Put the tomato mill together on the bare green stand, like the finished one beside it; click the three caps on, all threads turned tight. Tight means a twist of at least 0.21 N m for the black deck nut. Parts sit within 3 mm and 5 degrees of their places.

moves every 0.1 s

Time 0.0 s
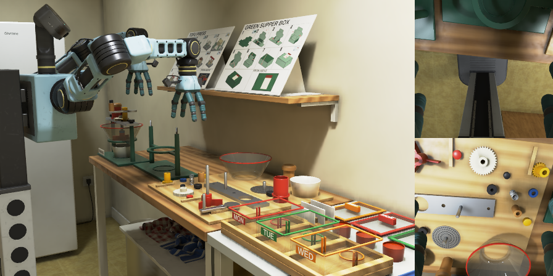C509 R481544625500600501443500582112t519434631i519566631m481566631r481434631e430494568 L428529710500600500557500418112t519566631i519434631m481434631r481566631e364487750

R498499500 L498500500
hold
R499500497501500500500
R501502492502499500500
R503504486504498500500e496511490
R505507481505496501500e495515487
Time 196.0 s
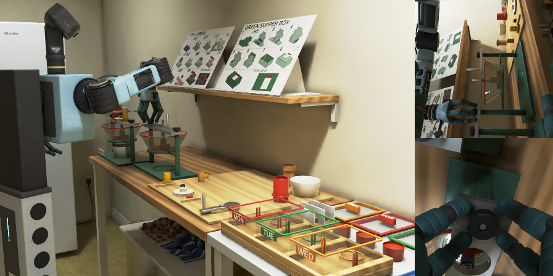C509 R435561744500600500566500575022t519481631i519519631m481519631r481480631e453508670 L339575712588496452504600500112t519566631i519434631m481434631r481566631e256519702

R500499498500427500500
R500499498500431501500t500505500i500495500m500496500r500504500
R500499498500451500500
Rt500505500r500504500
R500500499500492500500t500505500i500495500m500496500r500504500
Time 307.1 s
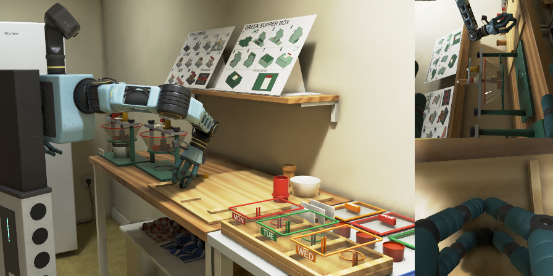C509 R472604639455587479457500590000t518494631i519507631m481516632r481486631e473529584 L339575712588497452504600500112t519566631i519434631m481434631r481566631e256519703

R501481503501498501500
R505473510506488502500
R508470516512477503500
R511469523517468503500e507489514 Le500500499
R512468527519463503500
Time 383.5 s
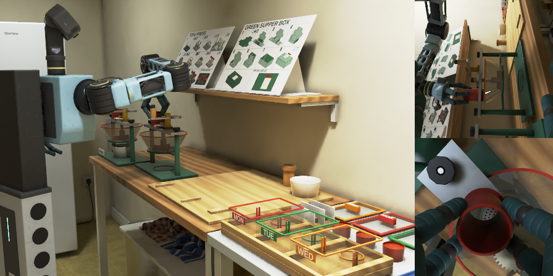C509 R443554729506598517597499474029t519478631i519524631m481524631r481477631e471512650 L339575712588496452504600500112t519566631i519434631m481434631r481566631e256519702

R500500498t500497500i500504500m500504500r500497500
Rt500492500i500508500m500508500r500492500
Rt500484500i500515500m500514500r500485500
Rt500487500i500511500m500510500r500488500
Rt500493500i500506500r500493500
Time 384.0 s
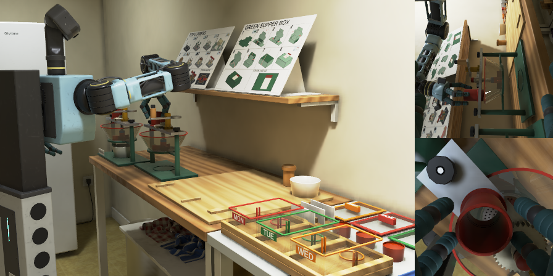C509 R443554729506598517597499474056t519464631i519536631m481536631r481465631e471512650 L339575712588496452504600500112t519566631i519434631m481434631r481566631e256519702

Rt500499500i500501500m500501500r500498500
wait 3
R500490499
R500479499
R500466499
R500458498
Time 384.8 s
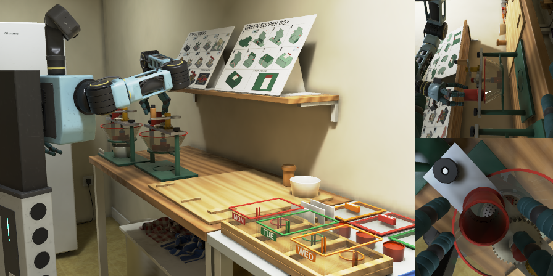C509 R443548729505598517597499474059t519463631i519537631m481537631r481463631e470510651 L339575712588496452504600500112t519566631i519434631m481434631r481566631e256519702

R500452498
R501448497t500497500i500503500m500503500r500497500
R507450492501502499500
R515458484502504498500
R526478472504508497500i500501500e511491471
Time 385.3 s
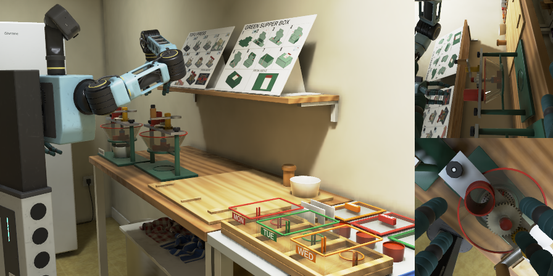C509 R445527727507598518596499473063t519460631i519540631m481539631r481460631e467501650 L339575712588496452504600500112t519566631i519434631m481434631r481566631e256519702

R536500463505511495500e521502457
R542517457506513494500e526511448
R544524456506513494500
R543527456505513495500
R542527457505513495500
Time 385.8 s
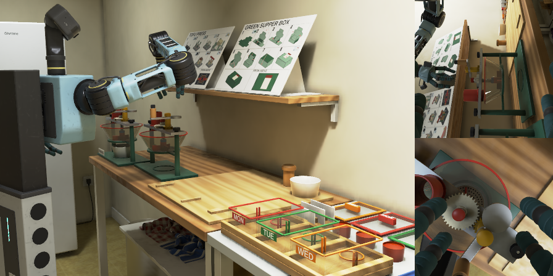C509 R462532711518595525590495456064t519460631i519540631m481540631r481460631e477506629 L339575712588497452504600500112t519566631i519434631m481434631r481566631e256519702

R541527456505513495500
R541527456506513494500
R542527456505513494500
R542528457505513494500
R542527457505513495500
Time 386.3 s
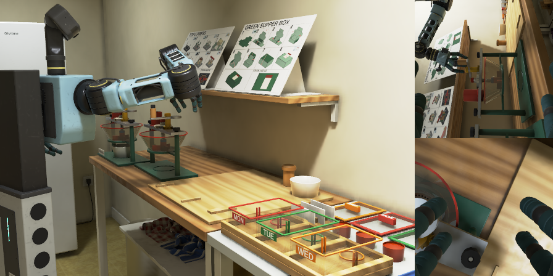C509 R481544693531591528579493439064t519460631i519540631m481540631r481460631e479516605 L339575712588497452504600500112t519566631i519434631m481434631r481566631e256519702

R541527457506513495500
R541527457506513494500
R541527457506513494500
R542527457505513494500
R542527458505513494500
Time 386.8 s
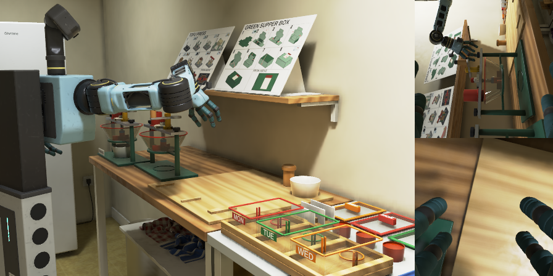C509 R500556675543585530565494424064t519460631i519540631m481540631r481460631e473525584 L339575712588497452504600500112t519566631i519434631m481434631r481566631e256519702

R542527458505513494500
R542527458506513494500
R543526459506513494500e478508474
R545526461506513494500e482508480 Le499501498
R549524465506514494500e489507488
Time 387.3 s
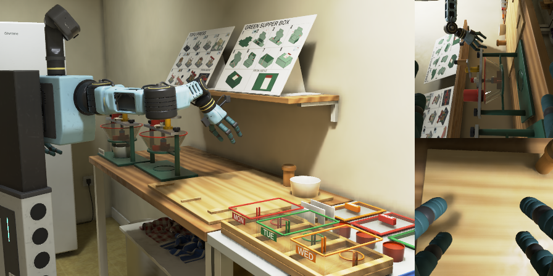C509 R520568657555579527548496413064t519460631i519540631m481540631r481460631e463529570 L339575712588497452504600500112t519566631i519434631m481434631r481566631e256519702

R552522469506514494500
R556520474505514493500
R559517479504514492500
R561513485503515491500
R562511490503515491500
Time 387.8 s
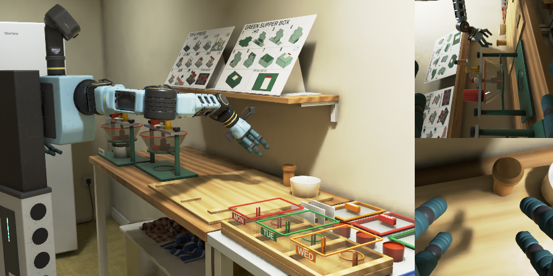C509 R544576646567571520529499404064t519460631i519540631m481540631r481460631e464529572 L339574712588497452504600500112t519566631i519434631m481434631r481566631e256520702

R563508495502514491500
R562505500502513491500
R552503502502511492500
R539501504502509494500
R522500503
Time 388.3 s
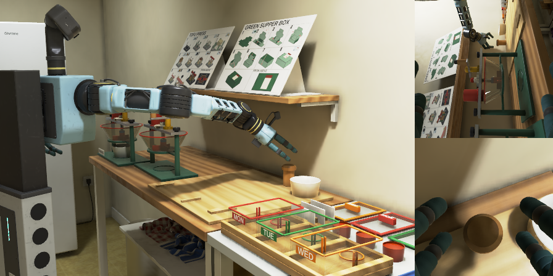C509 R569579644577563508511500401064t519460631i519540631m481540631r481460631e474529586 L339575712588497452504600500112t519566631i519434631m481434631r481566631e256520701

hold
hold
hold
hold
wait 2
R499499501
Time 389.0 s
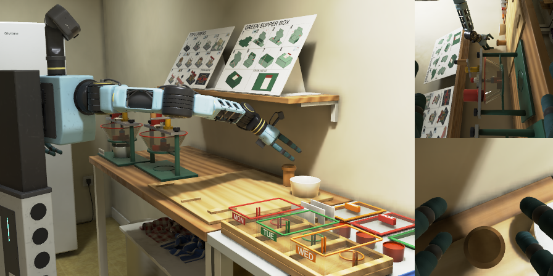C509 R572579645578562507509500400064t519460631i519540631m481540631r481460631e475530588 L339575712588497452504600500112t519566631i519434631m481434631r481566631e256520702

hold
R498498501
hold
R499499500
hold
hold
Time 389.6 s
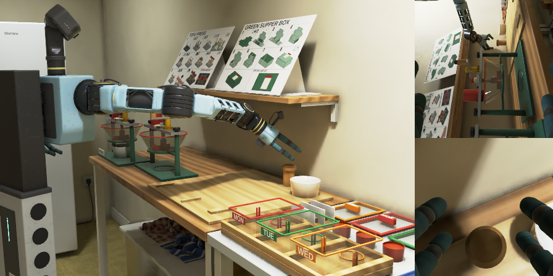C509 R571579645578562507509500400064t519460631i519540631m481540631r481460631e475530588 L339575712588497452504600500112t519566631i519434631m481434631r481566631e256520702

R499507499
R498515498
R498521498
R499521499
R499519499
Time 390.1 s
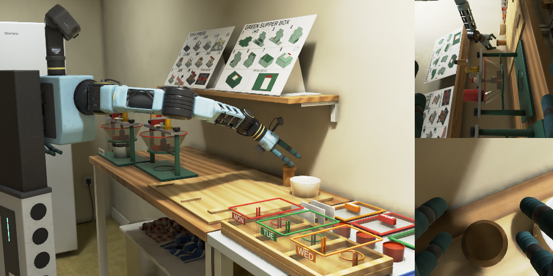C509 R571585645578562507509500400064t519460631i519540631m481540631r481460631e475531589 L339575712588497452504600500112t519566631i519434631m481434631r481566631e256520702

R499516499
R498510499
hold
hold
Rt500505500i500495500m500495500r500505500
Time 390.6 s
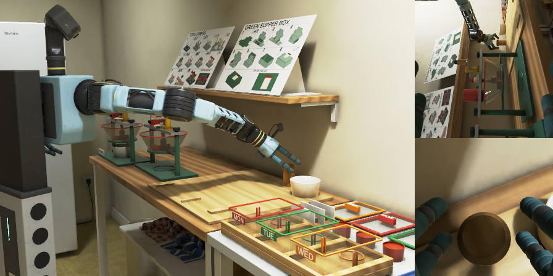C509 R571590645578562507509500400064t519460631i519540631m481540631r481460631e476532590 L339575712588497452504600500112t519566631i519434631m481434631r481566631e256520702

hold
Rt500505500i500495500m500495500r500505500
Rt500505500i500495500m500495500r500505500
Rt500505500i500495500m500495500r500505500
Rt500505500i500495500m500495500r500505500
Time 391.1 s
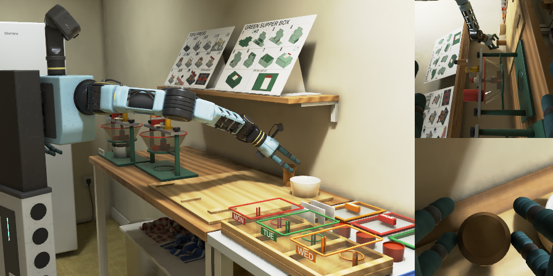C509 R571590645578562507509500400049t519467631i519533631m481533631r481467631e476532590 L339575712588497452504600500112t519566631i519434631m481434631r481566631e256520702

Rt500505500i500495500m500495500r500505500
Rt500505500i500495500m500500499r500499500
Rt500505500i500495500r500499500
Rt500505500i500495500
Rt500505500i500495500
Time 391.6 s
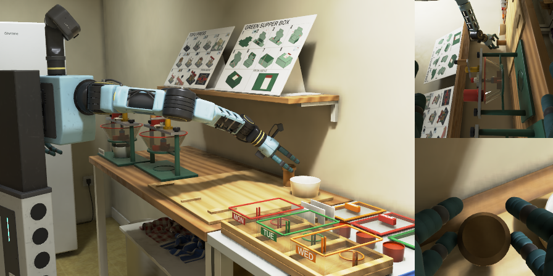C509 R571590645578562507509500400035t519475631i519526631m481533631r481466631e476532590 L339575712588497452504600500112t519566631i519434631m481434631r481566631e256520702

Rt500505500i500495500
Rt500505500i500495500m500500501
Rt500505500i500495500
Rt500505500i500495500
Rt500505500i500495500
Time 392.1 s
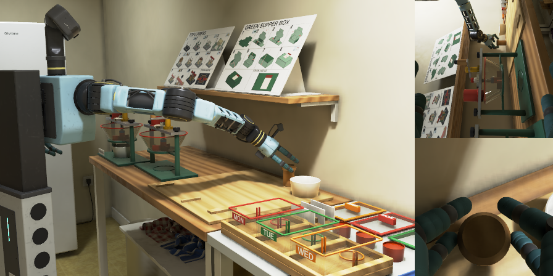C509 R571590645578562507509500400020t519483631i519519631m481533631r481466631e476532590 L339575712588497452504600500112t519566631i519434631m481434631r481566631e256520702

Rt500505500i500495500
Rt500505500i500495500
Rt500505500i500495500
Rt500505500i500495500
Rt500505500i500495500
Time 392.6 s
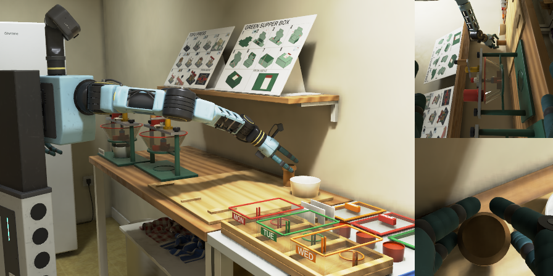C509 R571590645578562507509500400005t519490631i519512631m481533631r481466631e476532590 L339575712588497452504600500112t519566631i519434631m481434631r481566631e256520702

Rt500505500i500495500
Rt500504500i500495500
Ri500495500
Rt500504498i500494497m500493498r500507499
Ri500494497m500492499r500508499
Rm500493499r500507499
Ri500495498
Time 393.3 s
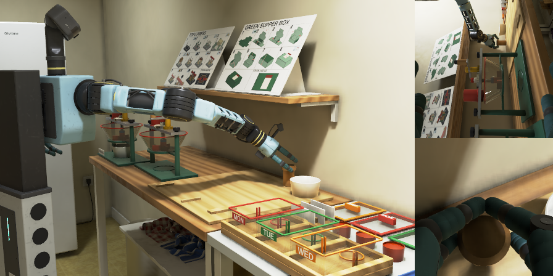C509 R571590645578562507509500400000t519495631i519508631m481532631r481468631e476532590 L339575712588497452504600500112t519566631i519434631m481434631r481566631e256520702

hold
hold
hold
hold
Ri500496498
Rt500503499
hold
Rt500502499
hold
hold
hold
Ri500496498
hold
hold
hold
hold
hold
hold
hold
hold
Ri500497498
hold
Rt500502499
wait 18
R497490502
R492481505499499499500
R477477514500497499500
R462479523500494500500
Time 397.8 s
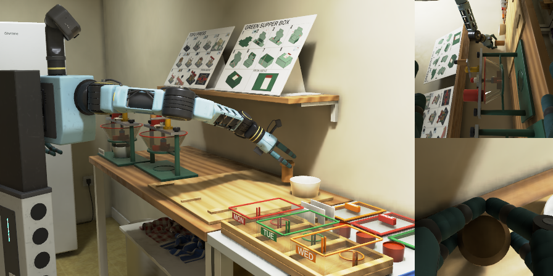C509 R569585647579561508510499401000t519495631i519508630m481532631r481468631e475531588 L339575712588497452504600500112t519566631i519434631m481434631r481566631e256520702

R451481531500493500500
R446482535500492500500
R445483537500492500500
R445484537500491500500
R446483538500491500500
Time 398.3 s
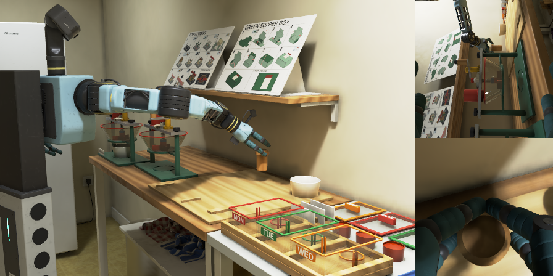C509 R546578661577561517522499402000t519495631i519508630m481532631r481468631e473530584 L339575712588497452504600500112t519566631i519434631m481434631r481566631e256520702

R446482538500492501500e504495505
R447480539500492501500e506493510 Le501498502
R448478539500492501500
R450476540500491500500
R452474540500491500500t500501499
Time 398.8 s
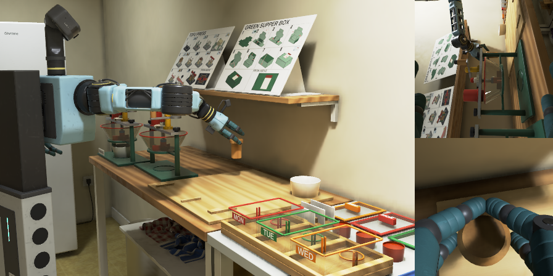C509 R524569678575561526533499406000t519495631i519508630m481532631r481468631e475528588 L339575712588497452504600500112t519566631i519434631m481434631r481566631e256519702

R453472541500492501500
R455471541500492501500
R456469541500492501500
R456469541500492500500
R456468540501492500500e507483539
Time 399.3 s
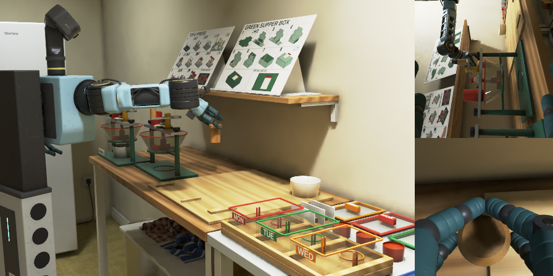C509 R504556696571562535544499410000t519495630i519508630m481532631r481468631e479524602 L339575712588497452504600500112t519566631i519434631m481434631r481566631e256519702

R456468539500492500500e505481540
R456466538501492500500e502479540
R455467537500492500500
R453467536500492500500
R452468534500491500500t500502499
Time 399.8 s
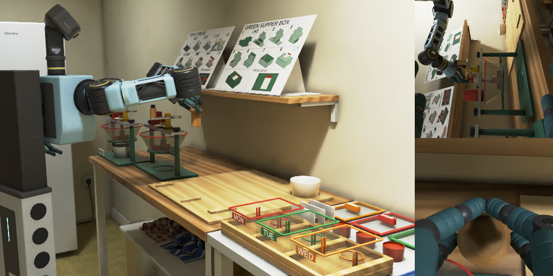C509 R485543713566562542554499416000t519495630i519508630m481532631r481468631e480515620 L339575712588496452504600500112t519566631i519434631m481434631r481566631e256519702

R449469531501491500500
R447470528501491500500i500496499
R445472524501492500500
R443475521500492500500
R442480518500492500500
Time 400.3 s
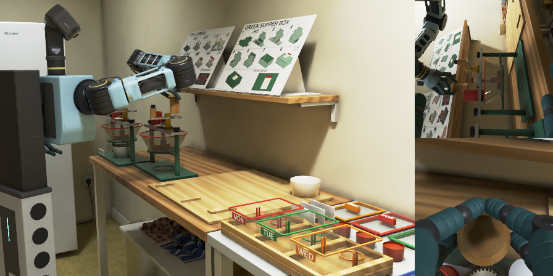C509 R462530726561562550564499423000t519495630i519508630m481532631r481468631e475507638 L339575712588496452504600500112t519566631i519434631m481434631r481566631e256519702

R443485516500492500500
R456496511501493501500e485489523
R472504506e491495514
R487507501
R496504499500499500500
